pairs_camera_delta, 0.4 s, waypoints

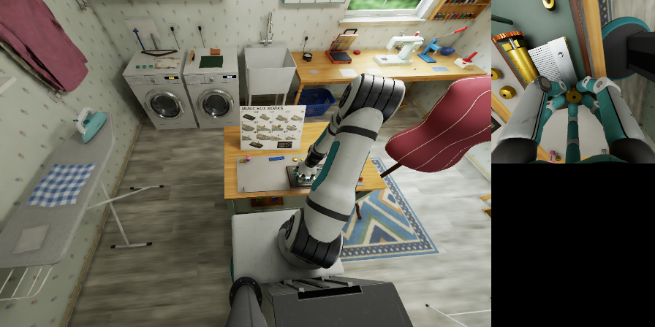R 335 78 980, -1 53 85, -91 34 -22, 28, tips 0 -22 146, 21 -7 146, 13 18 146, -13 18 147, -21 -7 146. Base. Camera 941, 1 -54 -84

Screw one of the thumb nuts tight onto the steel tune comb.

position x=+0 y=+0 z=+0 rotation rx=+0.3 ry=-16.1 rz=-25.6 grip=-11 thumb thumb_x=+0 thumb_y=+4 thumb_z=+0 index index_x=-5 index_y=+1 index_z=+0 middle middle_x=-2 middle_y=-4 middle_z=+0 ring ring_x=+3 ring_y=-4 ring_z=+0 little little_x=+6 little_y=+2 little_z=+0 | base forward=+0 left=+0 turn_left=+0.0
